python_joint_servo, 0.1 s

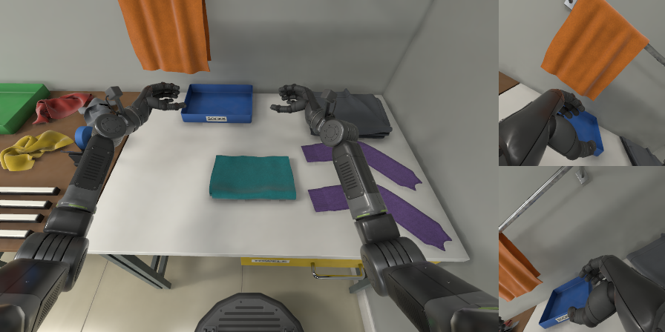R joints 30 11 -14 80 48 -29 45, 657 -89 1007, 42 87 -26, 91 -40 11, 57, tips 15 11 124, 21 83 125, 4 83 125, -13 83 122, -28 85 109. L joints 33 26 -14 72 81 -30 24, 666 217 1007, 41 -87 -26, -91 -40 -11, 57, tips 15 -11 125, 21 -83 125, 4 -83 125, -13 -84 121, -28 -85 110. Torso joints 354. Base. Head 0 52. Camera 71 1 1438, 61 0 -79, 0 -100 0
right.servo_j([0.528, 0.184, -0.245, 1.397, 0.843, -0.508, 0.789])
right.gripper.move(0.057)
right.move_thumb(0.015, 0.011, 0.124)
right.move_index(0.021, 0.083, 0.125)
right.move_middle(0.004, 0.083, 0.125)
right.move_ring(-0.013, 0.083, 0.122)
right.move_little(-0.028, 0.085, 0.109)
left.servo_j([0.577, 0.448, -0.237, 1.261, 1.417, -0.527, 0.425])
left.gripper.move(0.057)
left.move_thumb(0.015, -0.011, 0.125)
left.move_index(0.021, -0.083, 0.125)
left.move_middle(0.004, -0.083, 0.125)
left.move_ring(-0.013, -0.084, 0.121)
left.move_little(-0.028, -0.085, 0.110)
torso.move(0.354)
base.move(0.000, 0.000, 0.000)
head.move(0.000, 0.907)

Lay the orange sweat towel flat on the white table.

right.servo_j([0.514, 0.138, -0.241, 1.382, 0.777, -0.426, 0.931])
right.move_ring(-0.013, 0.084, 0.122)
right.move_little(-0.027, 0.085, 0.109)
left.servo_j([0.558, 0.416, -0.195, 1.247, 1.436, -0.472, 0.486])
left.move_little(-0.027, -0.085, 0.110)
head.move(0.000, 0.906)
